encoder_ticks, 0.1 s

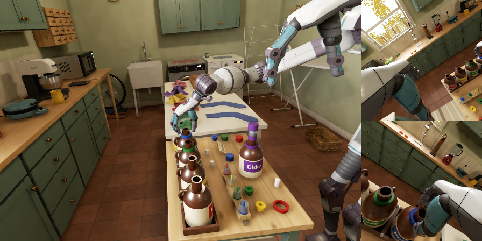R joints 68 28 -58 75 35 -66 40, 887 -155 165, 1 -2 -100, 100 0 1, 56, tips 22 16 154, 34 92 155, 9 94 155. L joints 74 58 -29 111 64 -101 33, 651 378 550, 0 -1 -100, -100 0 0, 119, tips 22 14 152, 30 -130 154, 6 -130 154. Torso joints 553. Camera 925 804 664, -2 -91 -42, -100 6 -8
2825,2369,1388,2896,2444,1291,2503,56,22,16,154,34,92,155,9,94,155,2889,2713,1723,3306,2779,903,2425,119,22,14,152,30,-130,154,6,-130,154,553

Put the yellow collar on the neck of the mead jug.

2837,2380,1399,2918,2456,1260,2501,72,21,10,154,34,103,155,9,103,155,2888,2713,1722,3306,2778,903,2425,119,22,14,152,30,-130,154,6,-130,154,554
